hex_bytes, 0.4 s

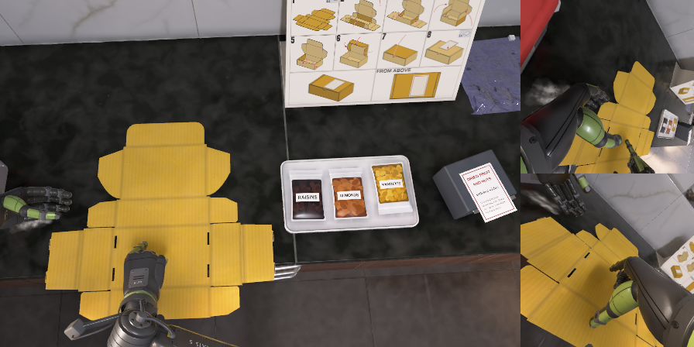R -231 958 115, -2 99 10, -13 -10 99, 71, tips 15 -12 123, 15 106 124, 6 43 74, -10 40 66, -21 39 60. L -409 907 246, 97 22 -5, 14 -77 -63, 74, tips 15 -2 124, 21 -91 125, 4 -91 125, -12 -92 122, -28 -94 108. Base. Camera 1842, 1 94 33, 100 -1 0

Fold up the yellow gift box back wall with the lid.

7FF7F285E7F47FF7FF4218008008008008008008008008008008008008008008008327B281A7288E85F83A2800800800800800800800800800800800800800800800800800800
